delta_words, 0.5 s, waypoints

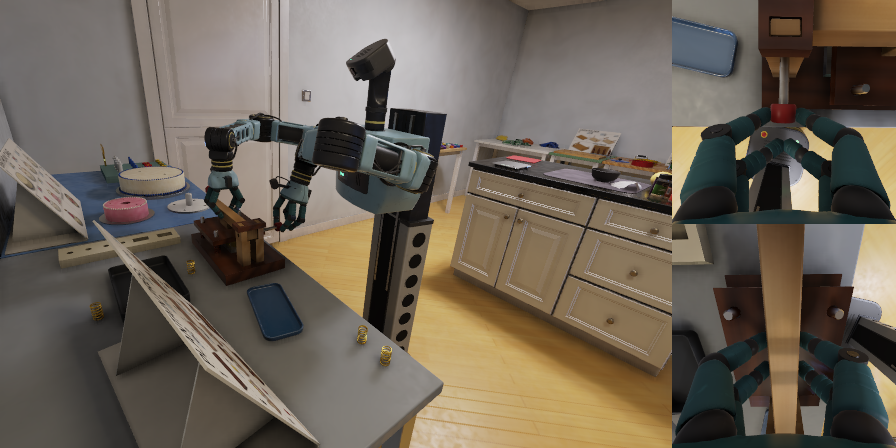R -321 370 938, 0 100 0, 79 0 62, 24, tips 19 -20 130, 19 19 130, -19 20 130, -19 -20 130. L -126 376 869, -27 94 -21, -62 0 78, 20, tips 19 17 130, 19 -19 131, -19 -6 127, -19 6 127. Base. Camera 494, 3 38 92, 100 -7 0

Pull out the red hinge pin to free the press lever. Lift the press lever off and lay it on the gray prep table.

R up 1 near 1 tipaway 0 close 15t500518493i500471486m500471486r500530485 L right 10 away 6 tipaway 0 close 16t500491497i500517494m500503499r500497499 B500500500
